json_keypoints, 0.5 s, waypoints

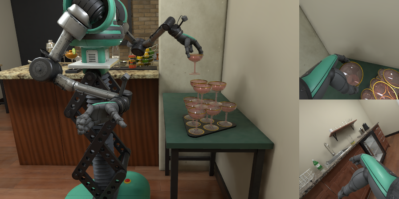R 119 -543 215, 31 -93 -20, -92 -34 17, 96, tips 15 -12 123, 21 106 124, 4 106 125, -13 107 122, -28 104 102. L 487 137 343, 27 -36 -89, -80 -60 1, 82, tips 15 0 125, 24 -97 125, 6 -98 125, -10 -42 56, -22 -42 51. Base. Camera 271 -1140 465, -3 96 -28, 100 3 -1
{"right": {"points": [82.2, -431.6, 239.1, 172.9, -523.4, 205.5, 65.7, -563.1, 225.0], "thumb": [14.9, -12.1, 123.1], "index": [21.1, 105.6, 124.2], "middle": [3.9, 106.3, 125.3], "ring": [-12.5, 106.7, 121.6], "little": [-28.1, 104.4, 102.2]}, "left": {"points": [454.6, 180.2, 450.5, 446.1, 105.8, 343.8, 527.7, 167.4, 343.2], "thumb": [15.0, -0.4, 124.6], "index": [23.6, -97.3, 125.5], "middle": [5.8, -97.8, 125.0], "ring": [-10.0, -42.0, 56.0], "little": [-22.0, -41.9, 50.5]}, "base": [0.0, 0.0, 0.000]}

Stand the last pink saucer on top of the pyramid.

{"right": {"points": [82.1, -431.8, 239.2, 172.8, -523.5, 205.6, 65.5, -563.3, 225.1]}, "left": {"points": [491.9, 49.9, 480.4, 468.3, -16.9, 374.1, 550.4, 12.6, 373.2], "thumb": [15.6, -17.5, 124.4], "index": [23.6, -89.0, 126.7], "middle": [6.0, -89.6, 125.1], "ring": [-10.5, -41.5, 56.7], "little": [-21.6, -42.0, 50.4]}, "base": [0.1, -0.1, 0.000]}
